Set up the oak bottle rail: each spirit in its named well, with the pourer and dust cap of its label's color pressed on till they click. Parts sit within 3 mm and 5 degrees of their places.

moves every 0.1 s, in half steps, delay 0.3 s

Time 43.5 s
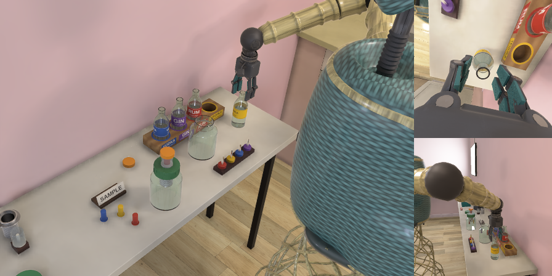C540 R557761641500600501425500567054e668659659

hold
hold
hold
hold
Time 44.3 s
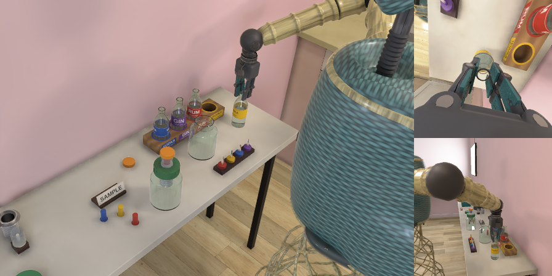C540 R557762641500600501425500567025e667659660

R485416503
R474408506
R461418511
R449438514
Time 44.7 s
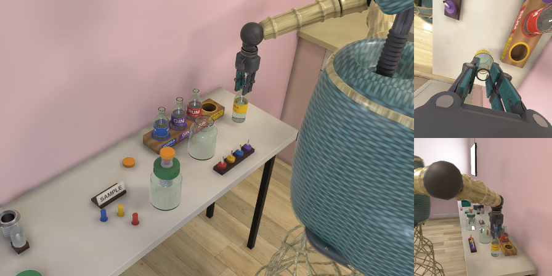C540 R557754642500600501425500566025e669658659

R432466521
R417492526e416474509
R411514529
R418528527
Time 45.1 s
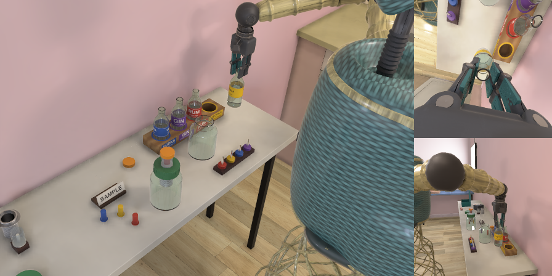C540 R549737644500600500425500567025e664651659

R440540520
R465548510
R486540504
R496526502
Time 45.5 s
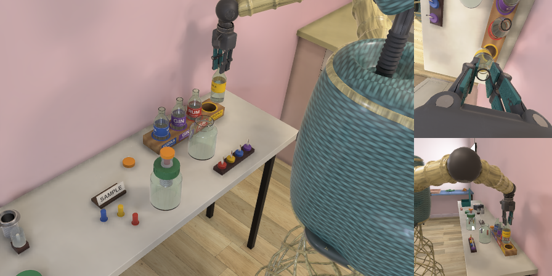C540 R531739651501600500425500567025e645646661

R500512500
R500506497
hold
hold
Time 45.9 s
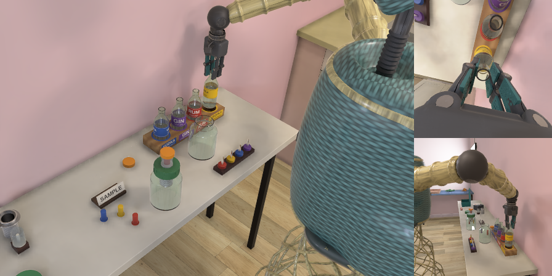C540 R526748653500600501425500567024e638648662

hold
R503500500
R504502498
R503508497
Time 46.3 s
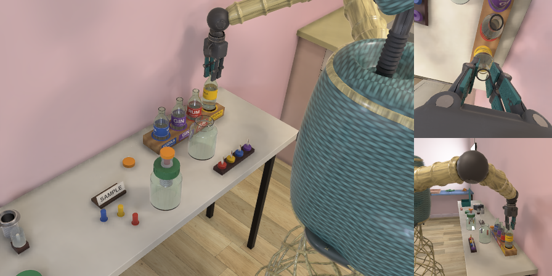C540 R526749653500600501425500567024e637648662

R501514498
R500524500
R498530499
R500536497
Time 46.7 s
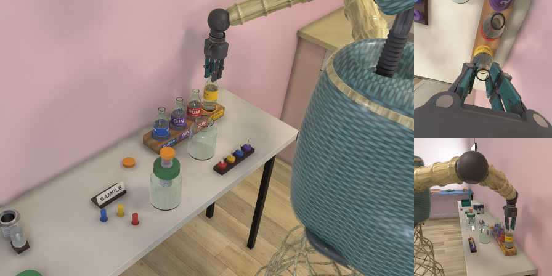C540 R526751653500600501425500567024e638649662

R504546498
R507552501
R508550499
hold
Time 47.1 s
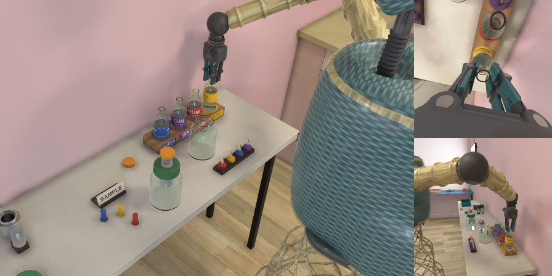C540 R525754653500600501425499566025e636649662

hold
hold
R510532501
R511520499
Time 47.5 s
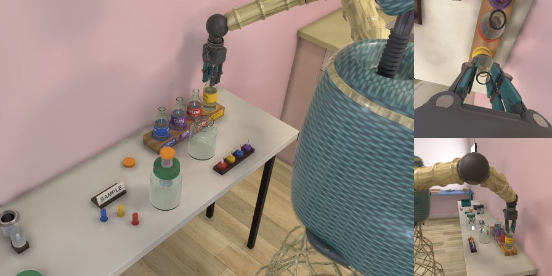C540 R525755653500600501425499566026e635650662

R510496498
R507472498
R501462498
R498464496e513498500
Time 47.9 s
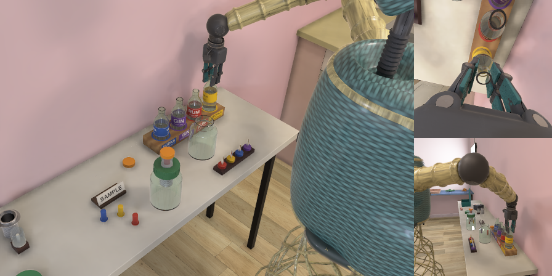C540 R525755653499600501425498566026e636650662

R498478496e507502501
Re503498500
R500498500
hold
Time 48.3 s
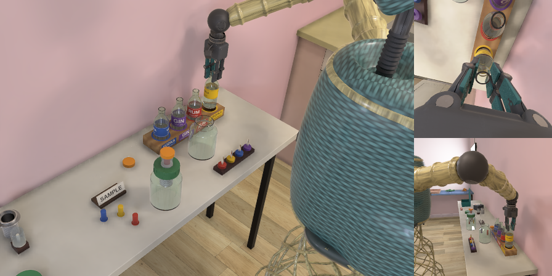C540 R526750653500600501425500567025e638649662

hold
R498500496
R498504496
R497510497
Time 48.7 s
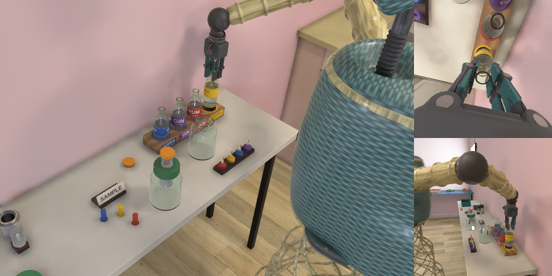C540 R526749653500600501425500567025e638649662

R498518499
R500530497
R500538497
R500540500
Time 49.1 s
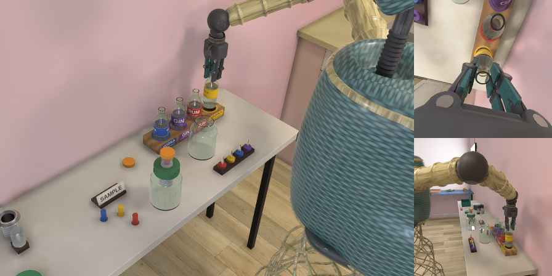C540 R526751652500600501425500567025e637649662

R500536500
R500524497
R501514498
R501506498
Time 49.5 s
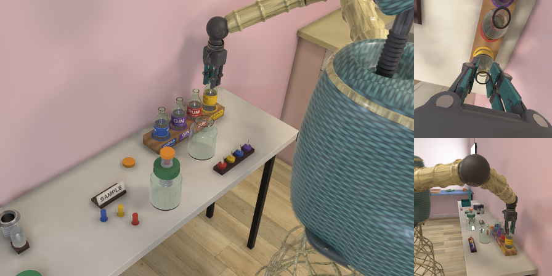C540 R526758652500600501425500567025e635651662

hold
hold
hold
R501506498502500501528
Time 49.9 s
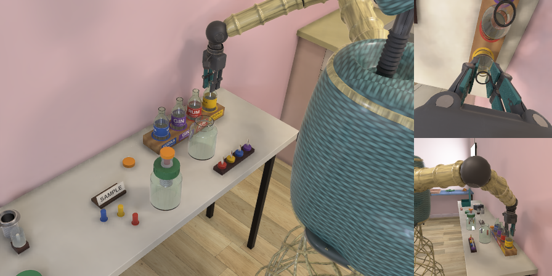C540 R526762652500600501425500567025e633652662

R501504498
R500500500
R500492500
R500484497500500500494
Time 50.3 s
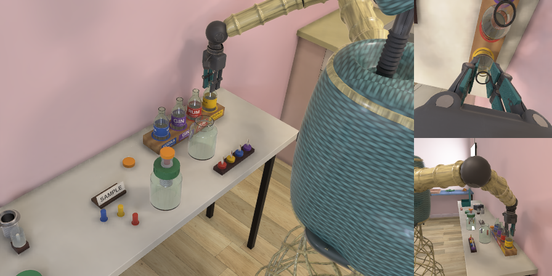C540 R526762652500600501425500567026e633652662

R501476496
R502458494
R508442488
R518444473
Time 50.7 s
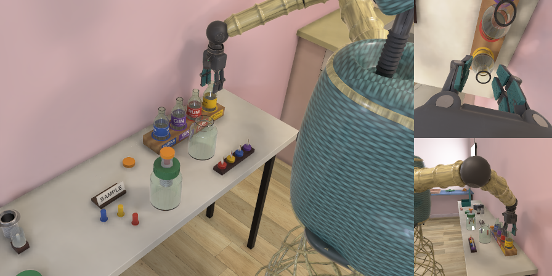C540 R526761652500600501425499567049e634652662

R529460454
R541486437
R551510425e534510500
R554528422e530522502
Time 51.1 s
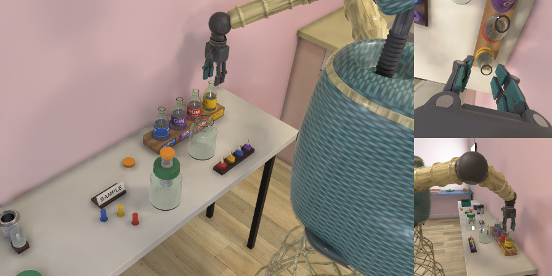C540 R528751650500600501425499566048e639649662

R555540421
R552546421
R551548423
R550548424
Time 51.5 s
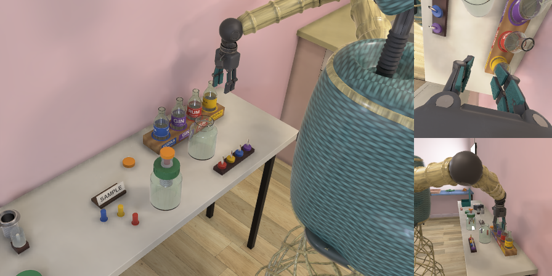C540 R538752634500600501425499567048e647650662

R551550425
R551552425
R549548428
R545544436e492524503
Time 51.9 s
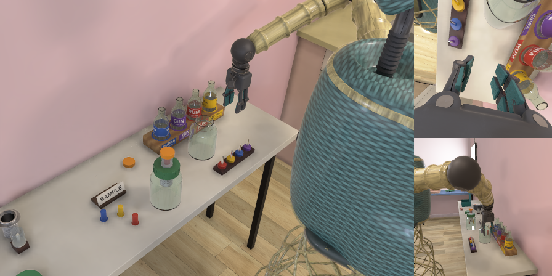C540 R549762618500600502425499566048e649654662

R534538448e492526503
R524528466
R515516479
R506506490
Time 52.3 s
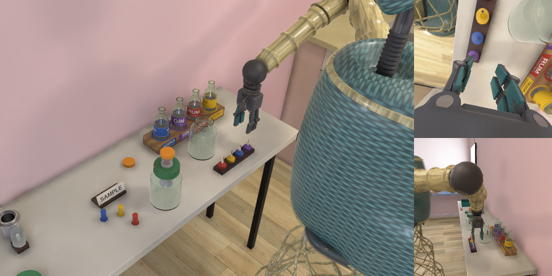C540 R559772604500600502425499566048e647659663

R501502496
hold
hold
hold
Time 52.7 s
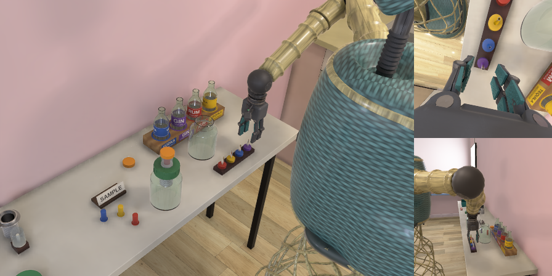C540 R564777597500600501425499567048e645661663

hold
R500500500
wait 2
R500516500
R500532503
R500544503
R499548502
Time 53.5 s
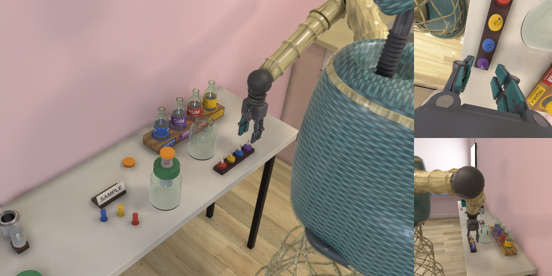C540 R564778597500600501425499567048e645661663

R500546500
R500536500
R501522498
R501512498500500500460
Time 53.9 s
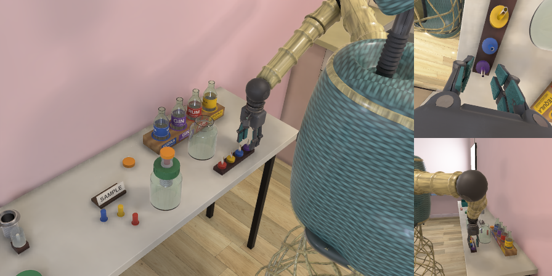C540 R564788598500600501425499566048e641664663

R500506500500500500460
R498504499500500500460
R498502499500500500490
R500502500500500500490
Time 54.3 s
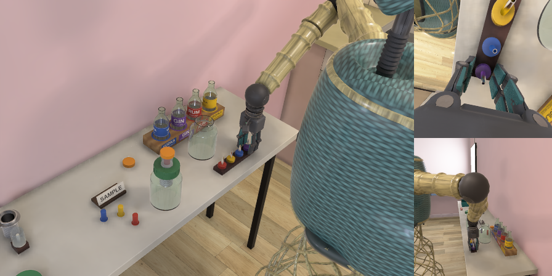C540 R564792598500600501425500567032e638667663

R500502500500502500490
hold
R500502500500500500500
hold
hold
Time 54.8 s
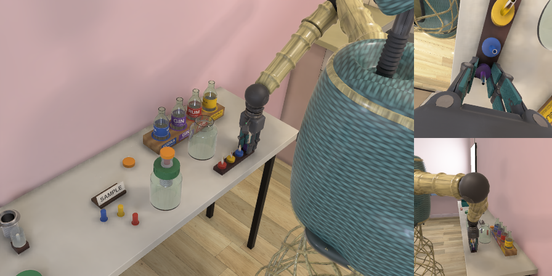C540 R564792598500600501426500567029e637667663

R500490500
R498476499e517492502
R496450499e527486499
R492426501
R478408504
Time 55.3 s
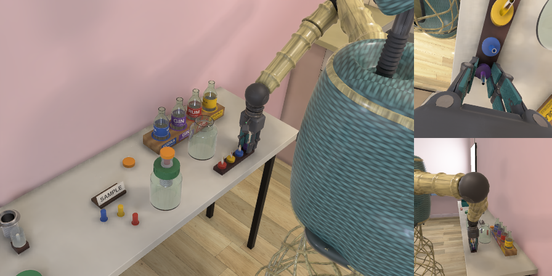C540 R564791598500600501426500567029e638666663

R464404508
R443410514
R426420518
R414430523e453462496
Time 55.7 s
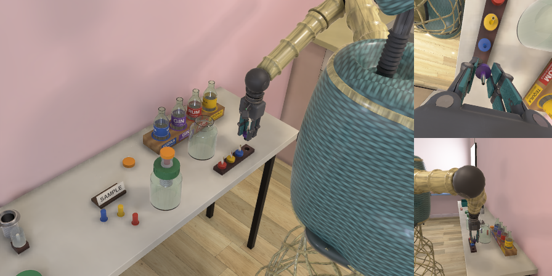C540 R562777598500600501426499567029e644661663

R408438524
R407448525
R403454527
R400464527
